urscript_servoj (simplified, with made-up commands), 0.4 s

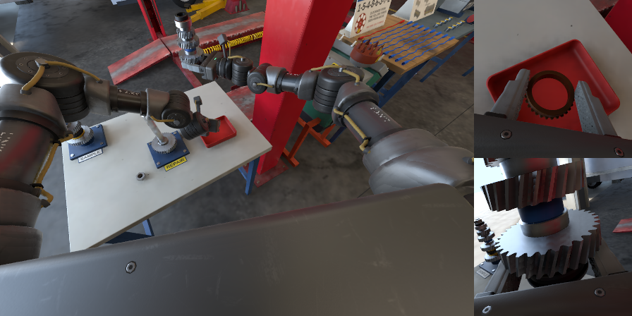R joints 78 16 -96 65 13 11 -96, 760 55 281, 50 86 1, 86 -50 0, 63. L joints 91 10 -119 99 -39 -45 -32, 620 14 80, 67 -25 -70, -34 -94 0, 53. Torso joints 734. Base. Camera 120 -12 613, 49 -9 -87, -17 -98 0
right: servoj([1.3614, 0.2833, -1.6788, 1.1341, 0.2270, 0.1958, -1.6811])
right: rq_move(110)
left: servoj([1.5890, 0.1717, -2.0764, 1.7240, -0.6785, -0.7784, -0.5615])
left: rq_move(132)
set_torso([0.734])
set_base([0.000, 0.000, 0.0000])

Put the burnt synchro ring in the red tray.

right: servoj([1.3670, 0.2926, -1.6774, 1.1583, 0.2324, 0.1822, -1.6837])
right: rq_move(132)
left: servoj([1.5154, 0.1721, -2.1292, 1.6806, -0.5561, -0.8176, -0.6531])
left: rq_move(155)
set_torso([0.735])
set_base([0.000, 0.000, 0.0002])
